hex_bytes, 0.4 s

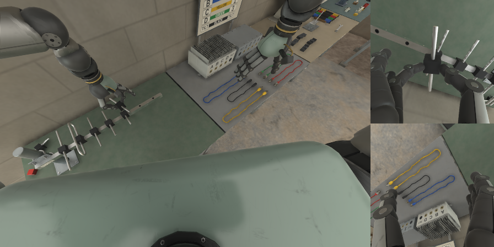R 287 355 400, 0 100 0, -99 0 -14, 126, tips 0 -75 145, 23 74 147, 0 74 147, -23 74 147. L -307 469 328, 5 100 1, -56 4 -83, 24, tips 0 21 143, 23 -77 145, 0 -21 145, -23 -78 145. Base. Camera 702, 0 90 43, 100 0 0

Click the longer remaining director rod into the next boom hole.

8008057FE8008008000008008008008008008008008008008008008007FD803800800800800ECD8008008008008008008008008008008008008D793E6E6
